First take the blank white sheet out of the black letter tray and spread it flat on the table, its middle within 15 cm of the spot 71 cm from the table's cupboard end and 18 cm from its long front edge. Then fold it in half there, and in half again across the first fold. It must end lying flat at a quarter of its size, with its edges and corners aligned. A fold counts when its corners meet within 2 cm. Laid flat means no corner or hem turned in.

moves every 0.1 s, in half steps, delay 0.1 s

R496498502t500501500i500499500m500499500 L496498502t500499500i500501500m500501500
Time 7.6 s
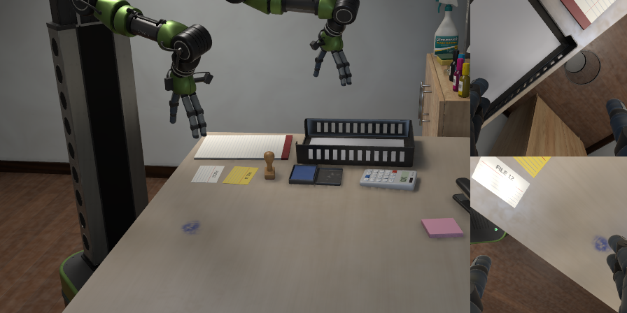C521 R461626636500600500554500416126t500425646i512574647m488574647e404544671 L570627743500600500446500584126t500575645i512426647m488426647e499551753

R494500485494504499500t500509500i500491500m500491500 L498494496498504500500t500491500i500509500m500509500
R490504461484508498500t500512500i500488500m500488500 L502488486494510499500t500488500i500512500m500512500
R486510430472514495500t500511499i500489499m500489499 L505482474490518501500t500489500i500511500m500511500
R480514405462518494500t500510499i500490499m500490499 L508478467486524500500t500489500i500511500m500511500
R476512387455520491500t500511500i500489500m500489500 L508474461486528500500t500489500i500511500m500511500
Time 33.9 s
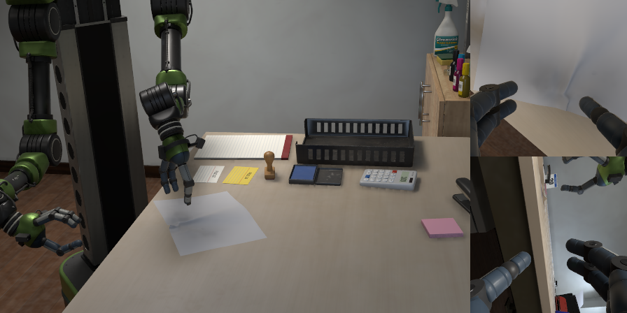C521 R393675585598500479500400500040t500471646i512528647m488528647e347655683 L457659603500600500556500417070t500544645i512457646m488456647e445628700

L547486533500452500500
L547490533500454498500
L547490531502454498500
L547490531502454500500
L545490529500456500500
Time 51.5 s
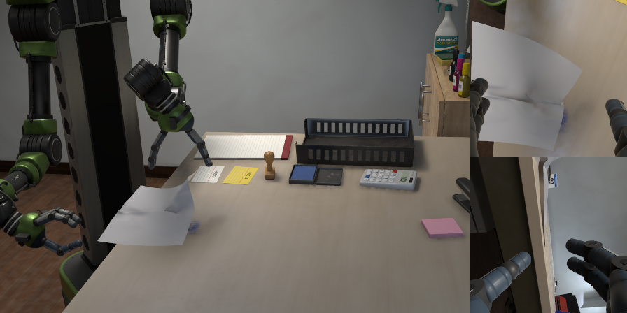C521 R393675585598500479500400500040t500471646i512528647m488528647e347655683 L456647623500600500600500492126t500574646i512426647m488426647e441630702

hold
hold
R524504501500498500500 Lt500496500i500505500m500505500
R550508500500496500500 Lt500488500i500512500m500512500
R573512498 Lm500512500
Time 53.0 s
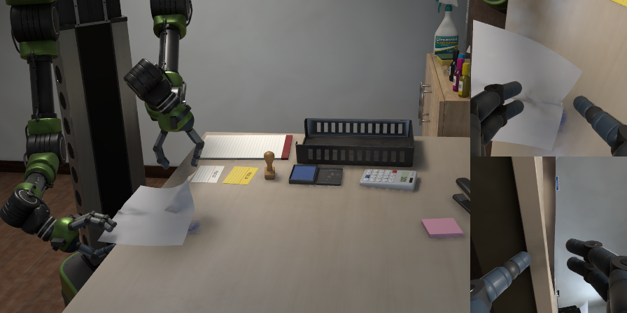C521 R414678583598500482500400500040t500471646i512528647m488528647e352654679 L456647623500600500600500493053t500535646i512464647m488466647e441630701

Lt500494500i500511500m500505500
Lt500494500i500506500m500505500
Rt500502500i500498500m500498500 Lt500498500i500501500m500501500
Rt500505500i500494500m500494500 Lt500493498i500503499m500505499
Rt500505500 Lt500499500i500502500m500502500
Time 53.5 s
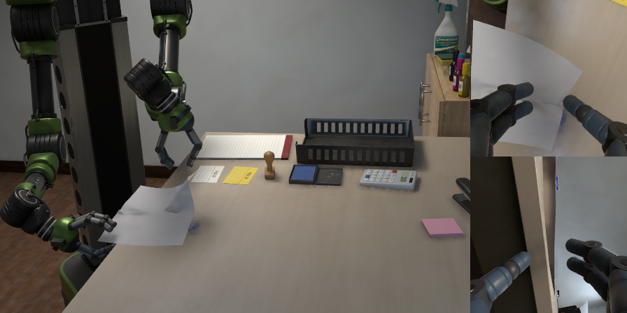C521 R414678583598500482500400500038t500472646i512527647m488527647e352654679 L456647623500600500600500493033t500525646i512475647m488475647e441630701

Rt500505500i500494500m500494500 Li500502500m500501500
Rt500505500i500494500m500494500
Rt500505500i500494500m500494500 Lt500501500
Rt500505500i500494500m500494500
Rt500505500i500494500m500494500
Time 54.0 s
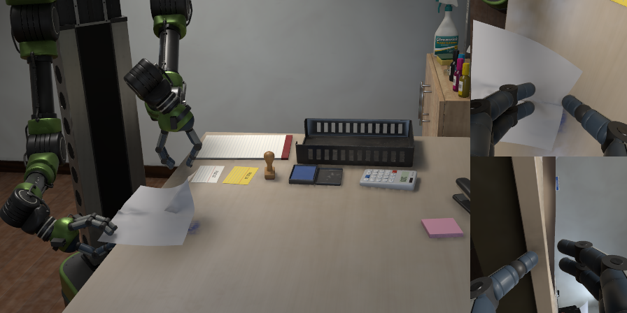C521 R414678583598500482500400500021t500480646i512517647m488518647e352654679 L456647623500600500600500493030t500524646i512477647m488477646e441630701

Rt500505500i500494500m500494500
Rt500505500i500494500m500494500
Rt500505500i500494500m500494500
Rt500505500i500494500m500494500
Rt500505500i500494500m500494500
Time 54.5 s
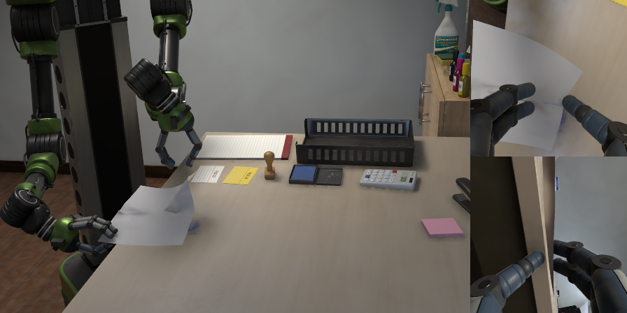C521 R414678583598500482500400500004t500488646i512509647m488509647e352654679 L456647623500600500600500493030t500524645i512477647m488477646e441630701

Rt500505500i500494499m500494499
Rt500505500i500494499m500494499
Rt500505500
Rt500506499
Rt500507497i500494498m500494498
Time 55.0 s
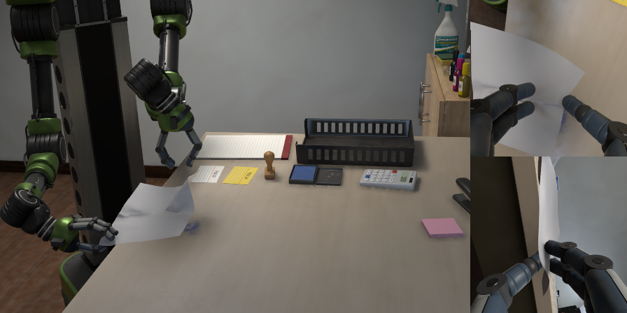C521 R414678583598500482500400500000t500492647i512504648m488505648e352654679 L456647623500600500600500493030t500524645i512477647m488477646e441630701

Rt500515492i500487494m500487494
Rt500522487i500482490m500481490
Rt500522487i500481490m500481490
hold
hold
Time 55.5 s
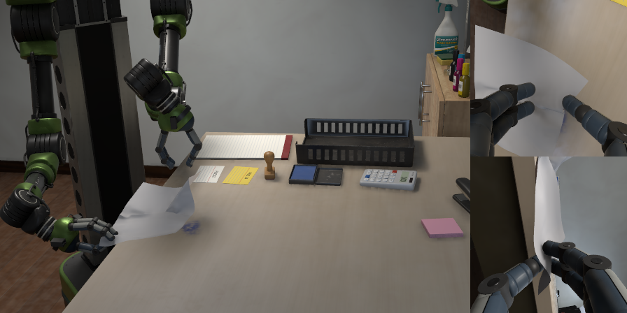C521 R414678583598500482500400500000t500495645i512502647m488503647e352654679 L456647623500600500600500493030t500524645i512477647m488477646e441630701

Ri500483491
hold
hold
hold
hold
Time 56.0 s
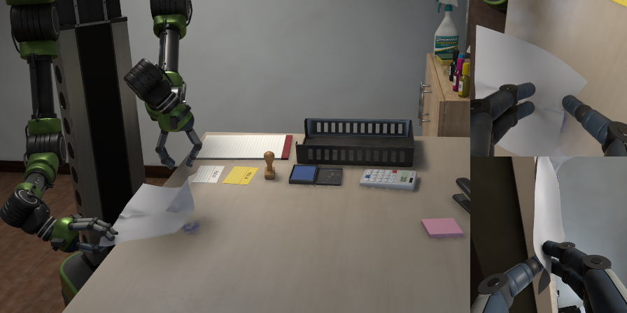C521 R414678583598500482500400500000t500495645i512502647m488503647e352654679 L456647623500600500600500493030t500524645i512477647m488477646e441630701

hold
R502498504
hold
hold
hold
hold
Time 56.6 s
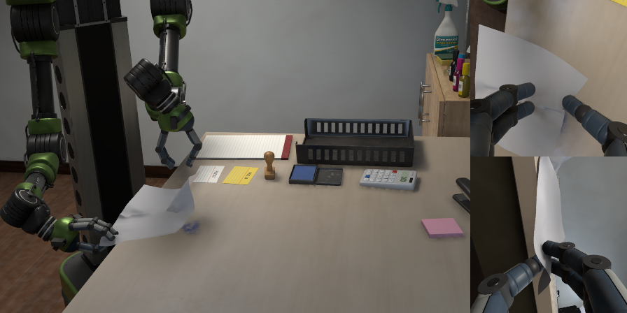C521 R414678583598500482500400500000t500495645i512502647m488503647e352654679 L456647623500600500600500493030t500524645i512477647m488477646e441630701

hold
L500516502
L500534504
L498554504
L497562506
L497570508
L499574508
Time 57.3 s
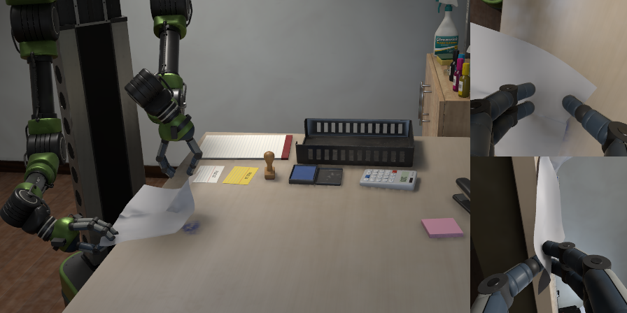C521 R414678583598500482500400500000t500495645i512502647m488503647e352654679 L456654623500600501600500493030t500524645i512477647m488477646e441632704

L503572510
L505566513
L507556513
L505548511
L503538508
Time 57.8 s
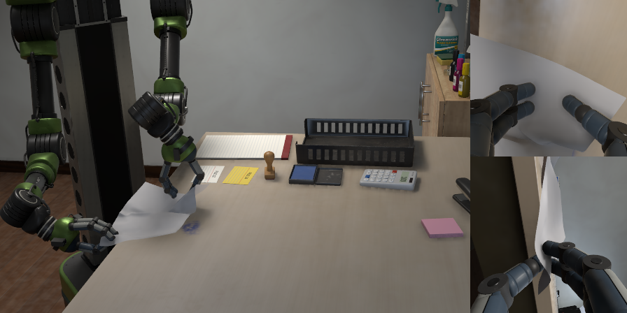C521 R414678583598500482500400500000t500495645i512502647m488503647e352654679 L456669625500600500600500493030t500524645i512477647m488477646e441637709

L502528504
L502516502
hold
hold
hold
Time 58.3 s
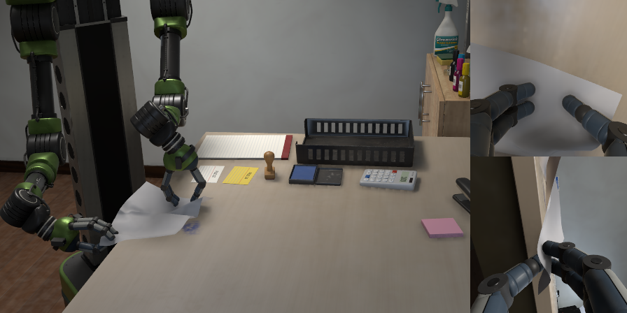C521 R414677583598500482500400500000t500495645i512502647m488503647e352654679 L457674626500600500600500493030t500524645i512477647m488477646e441638711

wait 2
L500508504500500502500
L502508502501500506500
R500498500 L502510502501500508500
R496498496
R495498493 Lt500501501i500501500
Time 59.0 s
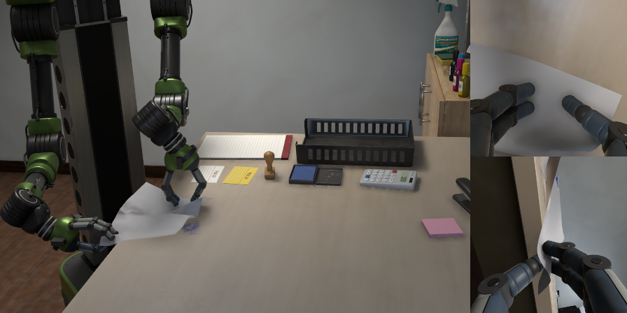C521 R414677583598500482500400500000t500495645i512502647m488503647e352654679 L457674625498600500600502493030t500523645i512476647m488477646e442638711

R493498493
R493498493
R493498493 Lt500502502
R493498493
R493500493
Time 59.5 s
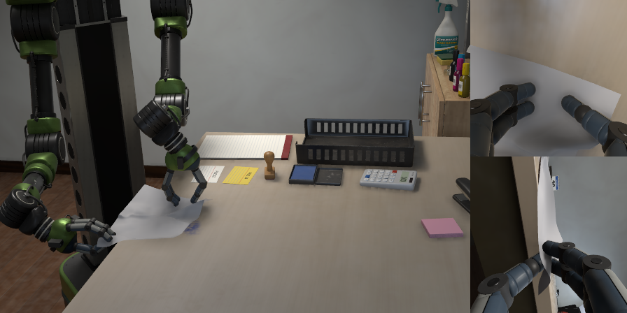C521 R413677581598500482500400500000t500495645i512502647m488503647e352653677 L457674625497600500600503494029t500523645i512477647m488477646e442638711

R493500491 Lt500503502
R491498491
R491498491
R491498493
R491500493 Lt500504501
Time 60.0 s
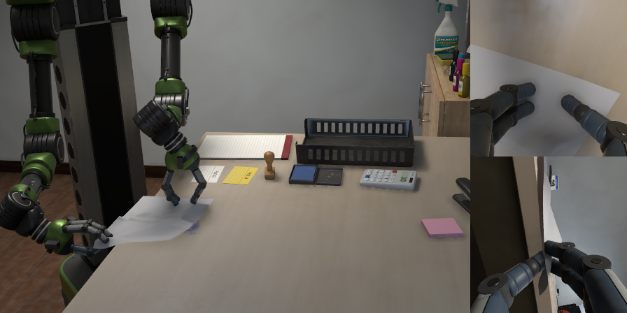C521 R411677580598500482500400500000t500495645i512502647m488503647e352652675 L457674625497600500600503493029t500523646i512477647m488477646e442638710

R489500491
Lt500505501
R502498502 L500500502500500500500
L502498502t500507502
hold
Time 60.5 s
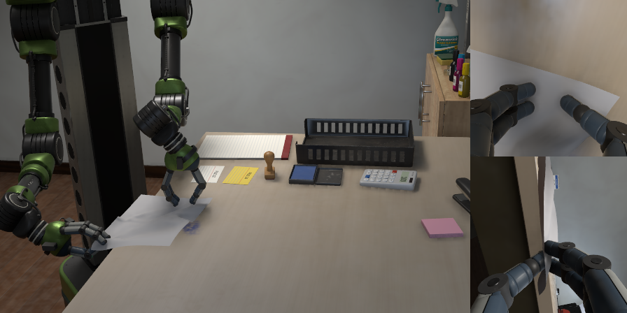C521 R410678578598500482500400499000t500495645i512502647m488503647e351652674 L457674625497600500600503493028t500522645i512477647m488477646e442638710

hold
R500498504 L502500504t500505501
hold
hold
L502490504
L502476504t500503500
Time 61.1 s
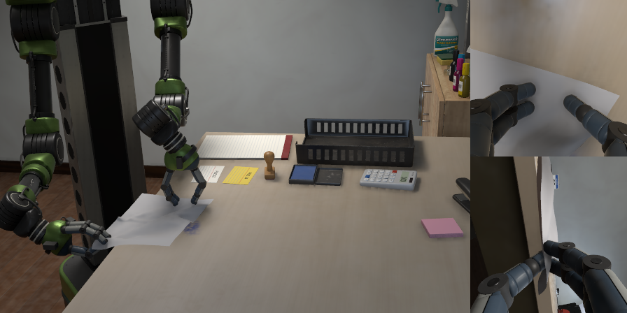C521 R411677579598500482500400500000t500495645i512502647m488503647e352652675 L457674625498600500600502493032t500526646i512477647m488477646e442638710

L497456506494506499500t500501500
L495444509488514499500t500497499
L490446513486520498500t500496499
L490456515484522500500
L493472511488516501500
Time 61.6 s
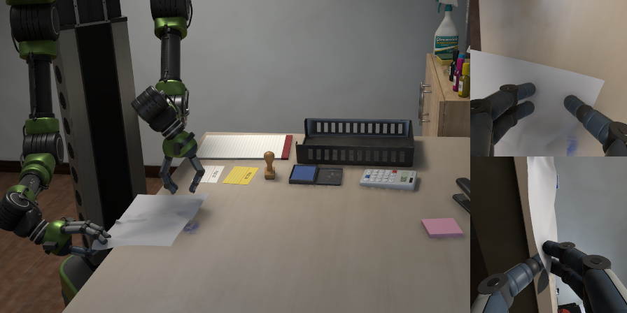C521 R411677579598500482500400500000t500495645i512502647m488503647e352652675 L456665626498600494599501485031t500525646i512477647m488477646e442640712

hold
hold
hold
hold
hold
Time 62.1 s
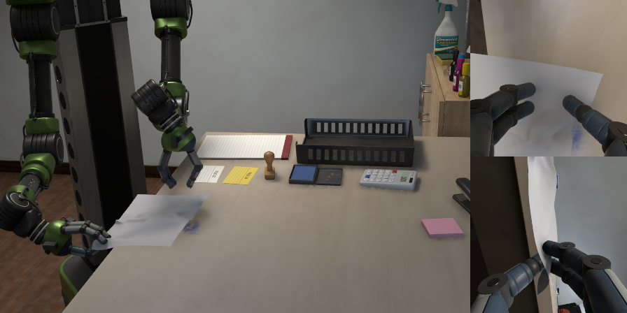C521 R411678579598500482500400500000t500495645i512502647m488503647e352652675 L455663627497599490598501480030t500524645i512477647m488477646e441642715

R502498502498502500500 L488512501491504505500t500503500i500496500m500496500
R502498502498504500500 L476526499481506510500t500512500i500488500m500488500
R502498502500506500500 L470542499477506511500t500514500i500485500m500486500
R502496502500506500500 L472548499479504512500m500489500
R502496502500508500500 L482550500485504506500
R502498502498508500500 L492542501492502503500i500498500
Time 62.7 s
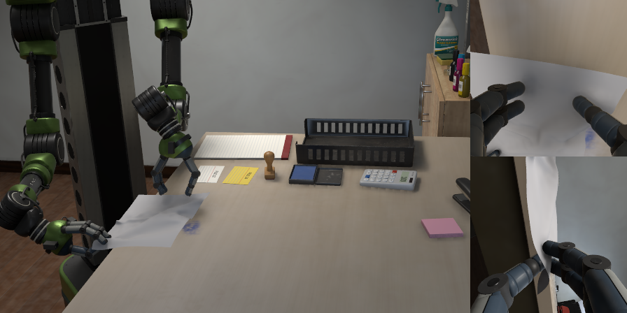C521 R411677579598500479500400500000t500495645i512502647m488503647e352653676 L451668626491597479597504476056t500537646i512464647m488464647e441646722

L498526502
L500512502
hold
hold
R502492502494500503500
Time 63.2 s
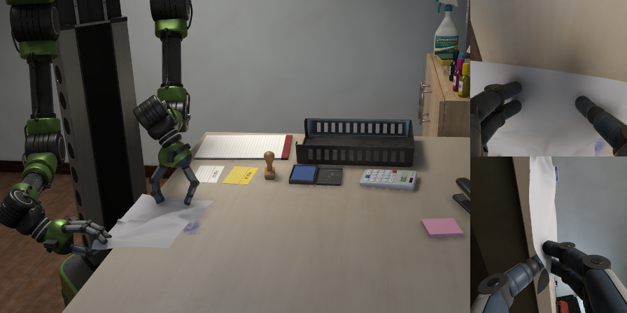C521 R411677579597500476500400501000t500495645i512502647m488503647e352653678 L449674626490596476597504475059t500539645i512462647m488462647e441648725

R502486502487502505500
R504478502481502506500
R504474504475502507500 Lt500501500i500499500
R504468504469504509500
R506462505463504510500
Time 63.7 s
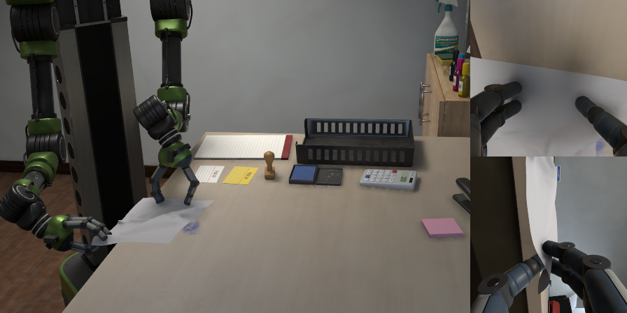C521 R411675579597500475503401510000t500495645i512502647m488503647e352654681 L449674626490596476597504475060t500539645i512462647m488462647e441648725

R505458507458504511500
R505454509454502513500
R505456513452502513500
R506454515452502513500
R506456519452502513500
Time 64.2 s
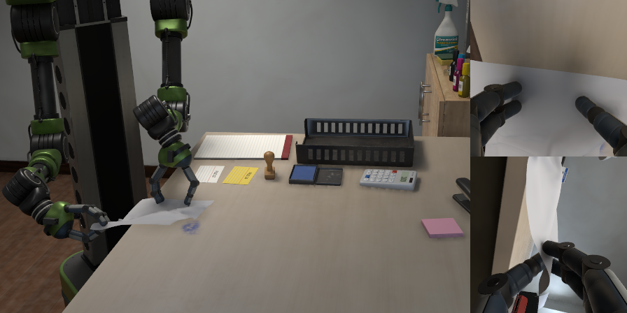C521 R412666580596501473512409540000t500495645i512502647m488503647e352656688 L449674626490596476597504475060t500539645i512462646m488462647e441648725

R506456521452500513500
R507458523452500513500
R507458525452500513500
R509460527452500513500
R509462527454500513500 Lt500501501
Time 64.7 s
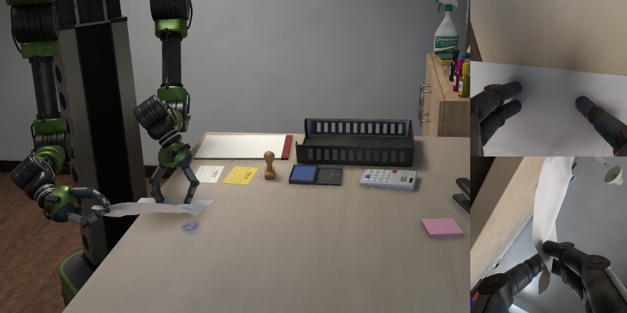C521 R413657584596501473520430568000t500495645i512501647m488503647e352658696 L449674626490596476597504475060t500539645i512462646m488462647e441648725

R509464529454500513500
R509466531452500513500 Li500498500
R510468535452500515500 Li500499500
R510470535452500513500 Lt500502500i500501500
R512472538452500513500 Li500501500
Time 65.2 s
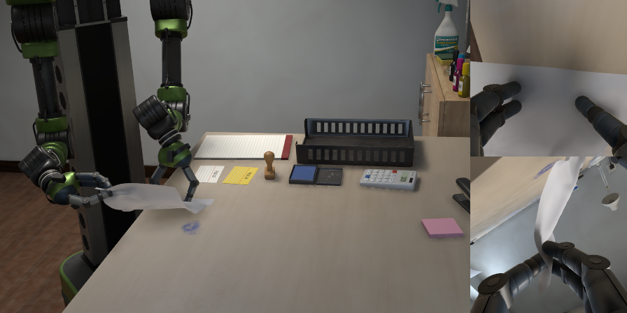C521 R415650590596501473525460588000t500495645i512501647m488503647e351659704 L449674626490596476597504476060t500539646i512461646m488462647e441648725

R512474538452500513500
R512478540452500513500
R511480542454500513500
R513484542452500513500
R513486544452500513500
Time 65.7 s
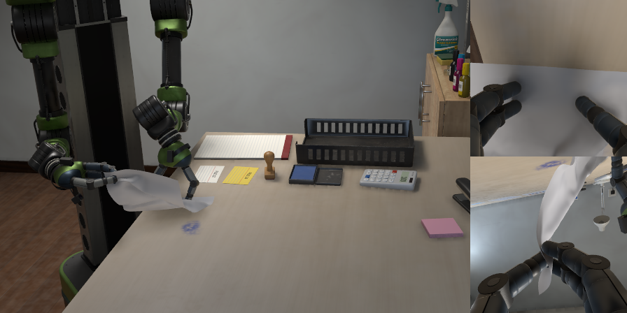C521 R417645598596501472528495596000t500495645i512501647m488503647e349659713 L449674626490596476597504475060t500539646i512462646m488462647e441648725

R513490544452500513500
R513492544452500513500 L502500504
R513496544452500515500 L506486517
R513498544452500515500 L512470536
R513502544452500515500 L521460565t500500499
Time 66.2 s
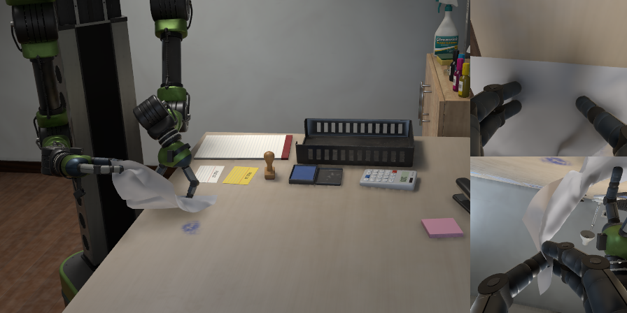C521 R420643607596501472526531591000t500495645i512501647m488503647e347658721 L450674626490597476597504475061t500540646i512462646m488462647e441648725

R513506546452500513500 L526458587t500499500
R513510546452500513500 L528446594t500499500
R511514544450500513500 L523428583
R510520539450500513500 L518406558
R510526539450500513500 L509396527
